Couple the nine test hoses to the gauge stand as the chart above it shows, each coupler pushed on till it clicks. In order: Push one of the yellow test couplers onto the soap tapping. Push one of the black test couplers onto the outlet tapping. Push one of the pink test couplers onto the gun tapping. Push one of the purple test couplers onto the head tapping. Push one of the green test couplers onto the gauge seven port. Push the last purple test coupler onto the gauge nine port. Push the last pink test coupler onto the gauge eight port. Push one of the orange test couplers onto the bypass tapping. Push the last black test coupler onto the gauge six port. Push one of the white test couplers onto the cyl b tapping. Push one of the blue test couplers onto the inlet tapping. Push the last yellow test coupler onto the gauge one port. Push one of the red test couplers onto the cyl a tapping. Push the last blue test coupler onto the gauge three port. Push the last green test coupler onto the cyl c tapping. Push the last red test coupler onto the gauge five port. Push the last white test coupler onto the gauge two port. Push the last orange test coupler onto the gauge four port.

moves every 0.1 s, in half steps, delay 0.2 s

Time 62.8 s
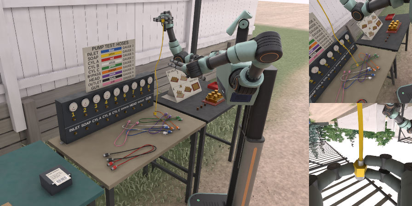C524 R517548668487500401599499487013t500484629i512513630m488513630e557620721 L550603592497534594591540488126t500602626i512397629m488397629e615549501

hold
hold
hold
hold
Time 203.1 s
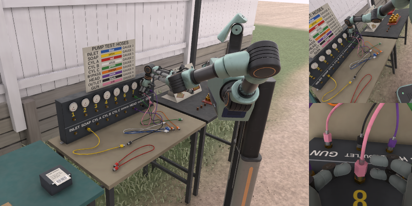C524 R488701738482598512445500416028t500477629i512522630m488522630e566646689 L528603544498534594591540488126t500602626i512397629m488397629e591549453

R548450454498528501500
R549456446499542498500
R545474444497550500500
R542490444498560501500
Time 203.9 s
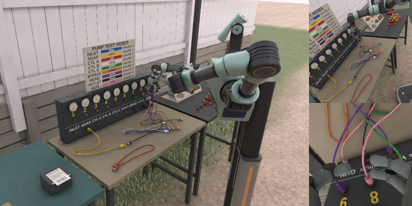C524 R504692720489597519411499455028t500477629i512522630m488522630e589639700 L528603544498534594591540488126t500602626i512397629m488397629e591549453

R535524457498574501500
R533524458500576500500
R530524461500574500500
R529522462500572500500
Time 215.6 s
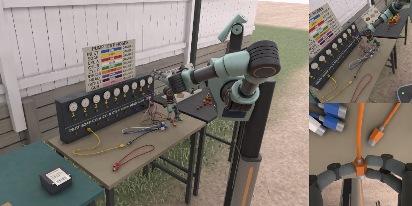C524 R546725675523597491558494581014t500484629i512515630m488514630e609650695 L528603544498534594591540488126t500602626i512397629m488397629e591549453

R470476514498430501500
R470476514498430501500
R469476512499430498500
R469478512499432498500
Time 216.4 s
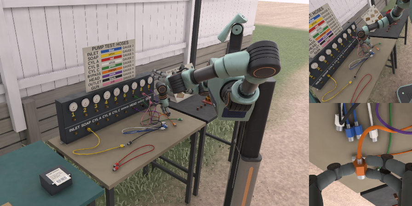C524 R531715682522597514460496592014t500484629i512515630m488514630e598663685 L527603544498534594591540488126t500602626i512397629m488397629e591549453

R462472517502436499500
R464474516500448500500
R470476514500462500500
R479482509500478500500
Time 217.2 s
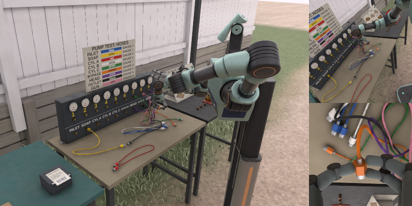C524 R519707687511596524414497551014t500484629i512515630m488514630e591664683 L527603544498534594591540488126t500602626i512397629m488397629e591549453

B501500500
B509502500
B523505500
B538508500
B546510500
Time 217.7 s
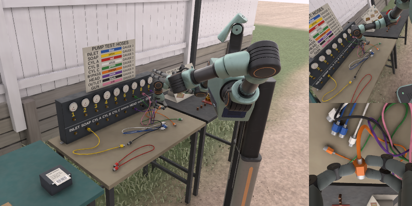C524 R519707687511596524414496551014t500484629i512515630m488514630e589664683 L527603544498534594591540488126t500602626i512397629m488397629e590549453

B545510500
B537509500
B524505500
hold
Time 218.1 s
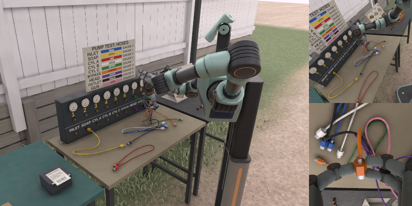C524 R500707683511596524414497552014t500484629i512515630m488514630e572665679 L508604540498534594591539488126t500602626i512397629m488397629e572548450

hold
hold
hold
hold
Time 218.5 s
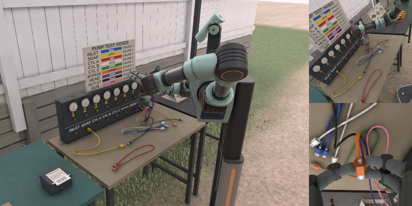C524 R494707682511596524414497551014t500484629i512515630m488514630e567664679 L503603539498534594591540488126t500602626i512397629m488397629e567549447

hold
hold
hold
hold
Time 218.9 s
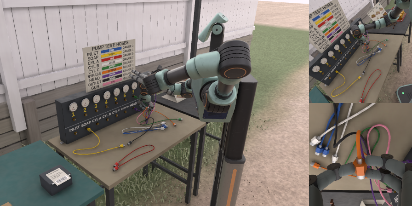C524 R494707682511596524414497552014t500484629i512515630m488514630e566665678 L502603539498534594591539488126t500602626i512397629m488397629e566548448

hold
Rt500513493i500488493m500487492
hold
R493494501500496500500
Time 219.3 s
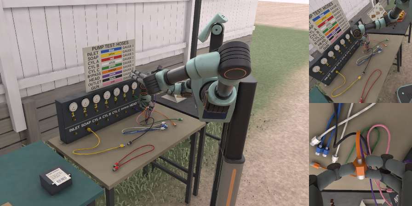C524 R495707682511596524414497551014t500484629i512515630m488514630e566664678 L503603539498534594591540488126t500602626i512397629m488397629e567549448

R482480506500486500500
R471476515500470500500
R459492522500452500500
R453514525502438499500
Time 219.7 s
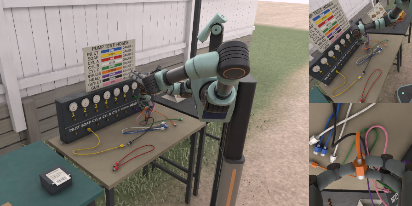C524 R492706683510596525412497547014t500484629i512514630m488514630e565664678 L503603539498534594591539488126t500602626i512397629m488397629e567549448

R458536518502432499500
R467548513502430499500
R472552512502426499500
R473550514500426500500
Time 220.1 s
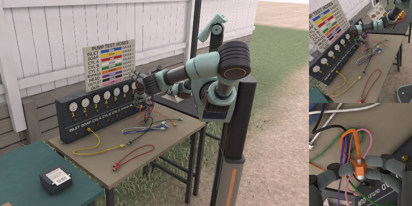C524 R483708688500596527400498508014t500484629i512514630m488514630e561666676 L503603539498534594591540488126t500602626i512397629m488397629e567549448

R472552517501428502500
R465550523503428500500
R454546532503434500500
R450532537501452502500
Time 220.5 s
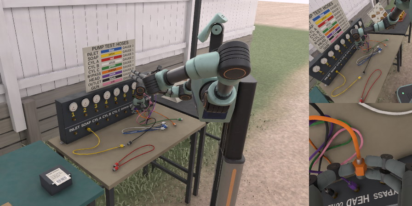C524 R476720691487596524410499456014t500484629i512514630m488514630e563667674 L503603539498534594591540488126t500602626i512397629m488397629e567549448

R458520534500474500500
R471508525500490500500
R489500512501498502500
hold
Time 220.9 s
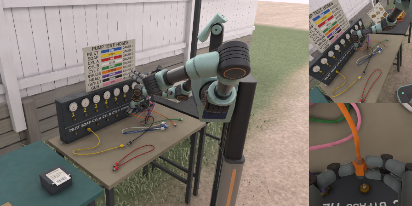C524 R466728698480596518432500427014t500484629i512514629m488514630e556668672 L503603539498534594591540488126t500602626i512397629m488397629e567549448

hold
hold
hold
R488500507501500502500
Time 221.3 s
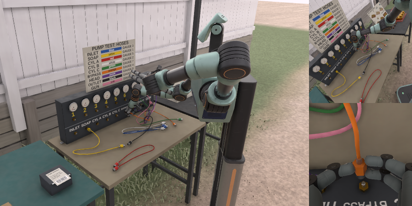C524 R464728700480596519432500426014t500484629i512514629m488514630e554667671 L503603539498534594591540488126t500602626i512397629m488397629e567549448

R477500513502500503500
R478498515502500503500
R484496512i500489495
R487496510
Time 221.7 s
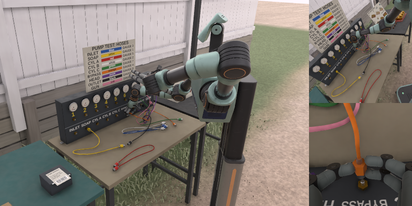C524 R462728701479596519432500426014t500484629i512514629m488514630e551667670 L503603539498534594591540488126t500602626i512397629m488397629e567549448

R491498507501500502500
R492498509
R490498510
R487498513
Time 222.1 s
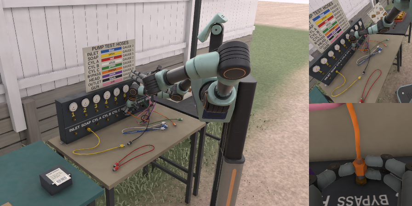C524 R458728704478595520432500426014t500484629i512514630m488514630e548666669 L503603539498534594591540488126t500602626i512397629m488397629e567549448

R484498512
R484496515
R482496516
R486498514
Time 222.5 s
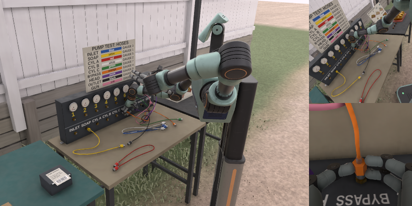C524 R457728704478596520432500426014t500483629i512514630m488514630e545666669 L503603538498534594591540488126t500602626i512397629m488397629e567549448

Rt500514492m500489495
R493498508
R498498504501500502500
R503498498
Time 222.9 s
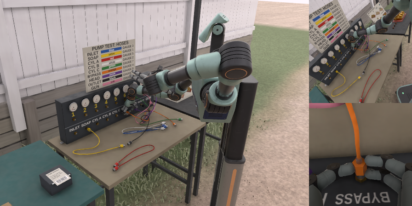C524 R457728705478595520432500426014t500484629i512514629m488514630e544665668 L504603538498534594591540488126t500602626i512397629m488397629e566549448

R506498495
R506498495
R506498495
L505498496
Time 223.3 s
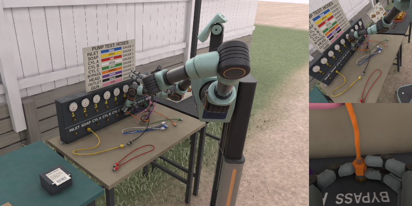C524 R457728705477595521432500426013t500484629i512514630m488514630e546666669 L503603539498534594591539488126t500602626i512397629m488397629e566549448

hold
R503496498
hold
hold
hold
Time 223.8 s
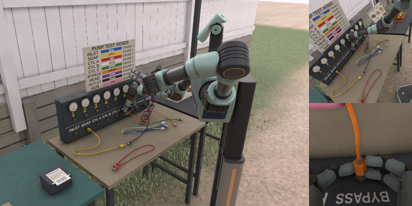C524 R457728705478595521432500426013t500484629i512514630m488514630e546666669 L503603539498534594591540488126t500602626i512397629m488397629e567549448

R503496498
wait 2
Rm500488493
Rt500513492
Rt500506497i500494498m500494497
Rt500499500i500499500m500500501
Rt500498500i500501500m500502500
Rt500498500i500503500m500503500
Rt500497499i500504499m500505499
Rt500495500i500506500m500507500
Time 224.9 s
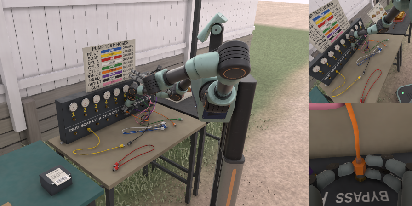C524 R457728705478595521432500426017t500481630i512516631m488515631e546666669 L503603539498534594591540488126t500602626i512397629m488397629e567549448

Rt500496500
hold
hold
hold
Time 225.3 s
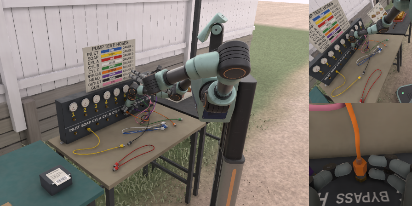C524 R457728705478595521432500426027t500477629i512521630m488521631e546666669 L503603539498534594591540488126t500602626i512397629m488397629e567549448

hold
R516484488
R528470470500498500500
R535452444500484500500
R535444421497468500500
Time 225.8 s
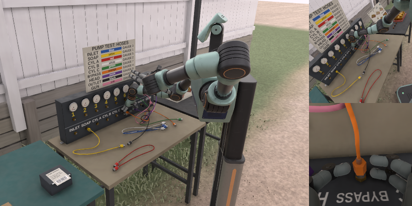C524 R458727704478595521432500426029t500476629i512522630m488522631e548666670 L503603539498534594591539488126t500602626i512397629m488397629e567549448

R529460398496450498500
R517484387496434498500
R510502390496428498500
R508506397496426498500
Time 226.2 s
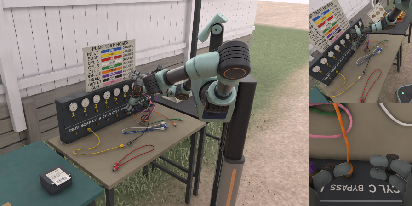C524 R464717688474595515450500413029t500476629i512522630m488522631e559667673 L503603539498534594591540488126t500602626i512397629m488397629e567549448

R510510403495426497500
R511514407495426497500
R511516407498426497500
R509516406498426497500
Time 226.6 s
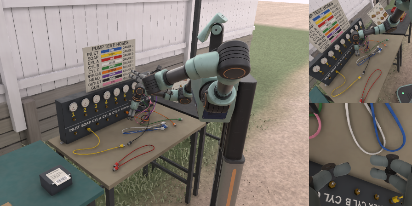C524 R466719665472596497501498400029t500476629i512522630m488522631e561672667 L503603539498534594591539488126t500602626i512397629m488397629e566548448

R510516403498428497500
R510518400499428496500
R511520392499432496500
R511518394500442497500
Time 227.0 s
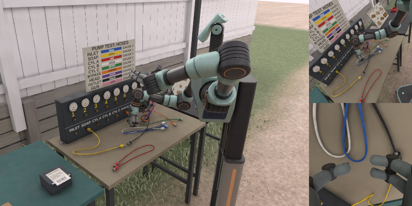C524 R468723645480596482552495415029t500476629i512522630m488522631e558679655 L503603539498534594591540488126t500602626i512397629m488397629e567549448

R510514416500460497500
R506508444499478498500
R504504473500490500500
hold
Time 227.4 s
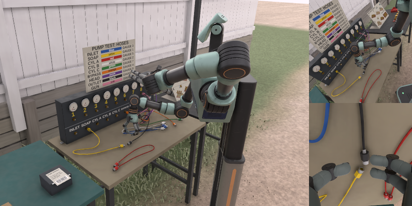C524 R470727624492597476582493444029t500476629i512522630m488522631e553683636 L503603539498534594591539488126t500602626i512397629m488397629e567549448

hold
hold
R501498502
hold
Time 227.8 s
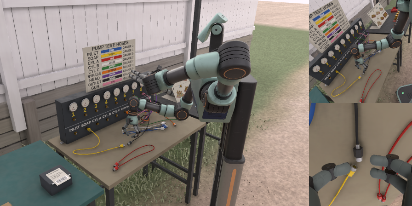C524 R470728620493597476585493447029t500476629i512522630m488522631e553684633 L503603539498534594591540488126t500602626i512397629m488397629e567549448

hold
R501498502
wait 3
R502508499498500501500
R499518496497500502500
R499530493497498502500
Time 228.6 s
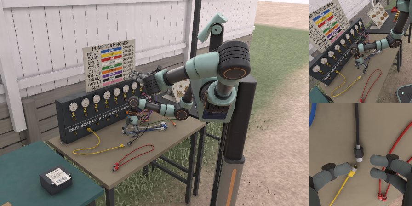C524 R470728620493597476585493447029t500476629i512522630m488522631e553684633 L503603539498534594591540488126t500602626i512397629m488397629e567549448

R498538491495496504500
R499542493
R500540497
R502530499498500501500
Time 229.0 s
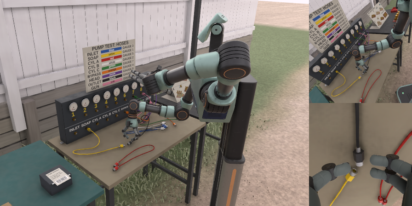C524 R469735619492596473586493449029t500476629i512522630m488522631e554684632 L503603539498534594591540488126t500602626i512397629m488397629e567549448

R503518500
R504508502
hold
R501500502
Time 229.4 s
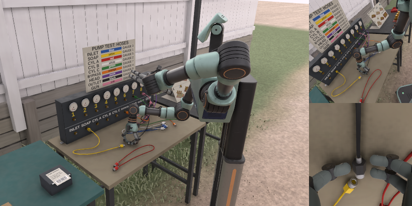C524 R469741618491596472586493449029t500476629i512522630m488522631e554684632 L503603539498534594591540488126t500602626i512397629m488397629e567549448

Rt500506500i500496501m500496500
Rt500507500m500495500
Ri500496501m500495500
Rt500503500i500495500m500495500
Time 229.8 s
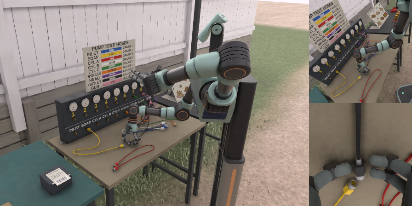C524 R469741618491596472586493449024t500479629i512521630m488520631e554684632 L503603539498534594591540488126t500602626i512397629m488397629e567549448

Rt500502500i500495500m500495500
Rt500497500i500498501m500500499
Rt500503497i500497499m500496498
Rt500510493i500493496m500492495
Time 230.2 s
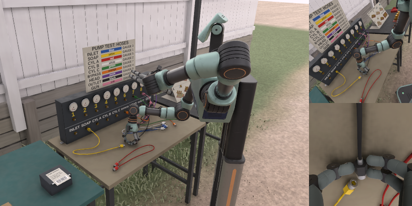C524 R469741618491596472586493449017t500483630i512517630m488516631e554684632 L503603539498534594591540488126t500602626i512397629m488397629e566549448

Rt500514491i500490494m500488494
Rt500512493i500490495m500490495
Rt500509496i500492497m500491496
Rt500508497i500493498m500492497
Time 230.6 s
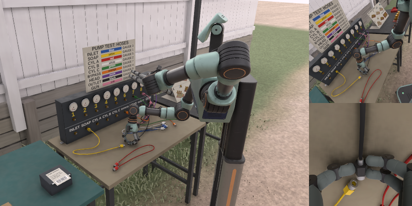C524 R469741618491596472586493449014t500484627i512516629m488514630e554684632 L503603539498534594591539488126t500602626i512397629m488397629e566549448

hold
R503496500
R502480503
R501458507500502500500t500510496i500491497m500491496
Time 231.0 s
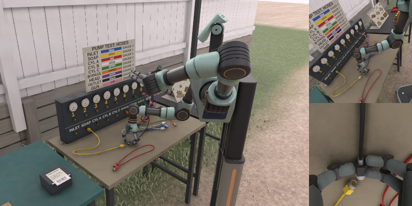C524 R469741618491596472586493449014t500484628i512515630m488514630e554684632 L503603539498534594591540488126t500602626i512397629m488397629e567549448

R501434524500512500500
R505422547500526500500
R505430577501542502500t500511494i500491496m500490495
R506442597501556502500t500512493i500490495m500489494
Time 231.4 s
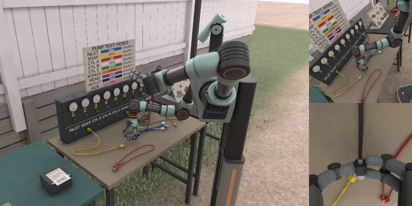C524 R469731622489596473582493444014t500484630i512515630m488514631e555684634 L503603539498534594591540488126t500602626i512397629m488397629e567549448

R506454605501564502500t500514491i500489494m500488493
R506460600501568502500i500488494m500487493
R505464590501568502500t500515491
R504462589503570500500
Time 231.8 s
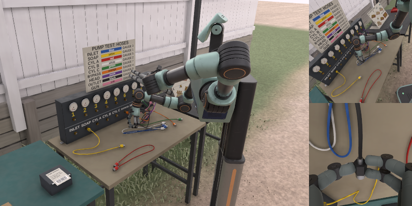C524 R470719642479596481553495415013t500484629i512515630m488514631e560680653 L503603539498534594591540488126t500602626i512397629m488397629e567549448

R505464583503566500500
R504464586503566500500
R505464590503566500500
R506462595503568500500
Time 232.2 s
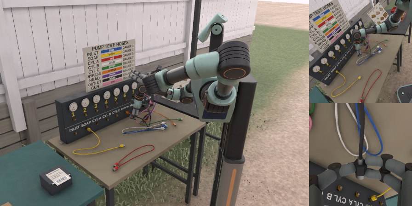C524 R471712661472596496505497400013t500485629i512515630m488514631e565671670 L503603539498534594591540488126t500602626i512397629m488397629e567549448

R506460600504566499500
R501460604504562499500
R483470598502552499500
R468486582500538500500t500513492
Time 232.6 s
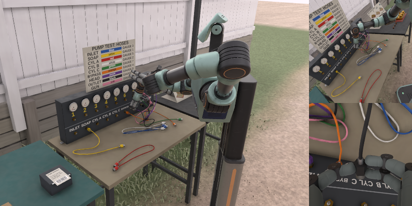C524 R471704683474596512457500410013t500485629i512515630m488514631e565661681 L503603539498534594591540488126t500602626i512397629m488397629e567549448

R464498557502520499500t500511494i500491495m500489494
R471502534t500512493i500489495m500488494
R484502515t500514492i500488494m500487493
R498498504501500502500t500513492i500489494
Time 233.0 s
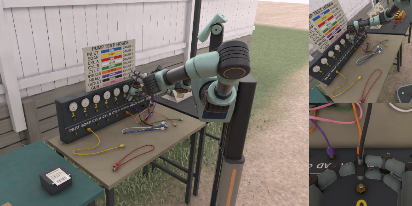C524 R465702698479596517438500422013t500484629i512515630m488514631e557658682 L503603539498534594591539488126t500602626i512397629m488397629e567549448

Rt500510495i500491496m500490495
hold
R502498499t500510494
hold
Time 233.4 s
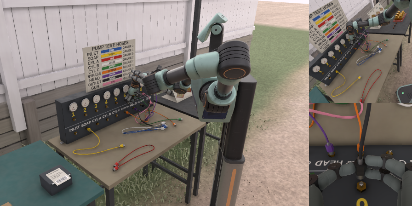C524 R464702700478596518438500422013t500484630i512515630m488514631e555658681 L503603539498534594591540488126t500602626i512397629m488397629e567549448

R499498498
R500498497
hold
hold
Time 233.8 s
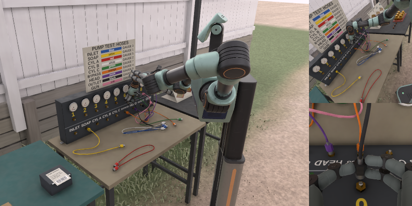C524 R463702700478596518438500422013t500484630i512515630m488514631e555658681 L503603539498534594591539488126t500602626i512397629m488397629e567549448

hold
hold
R494496505
R486494511497500500500
R484494512
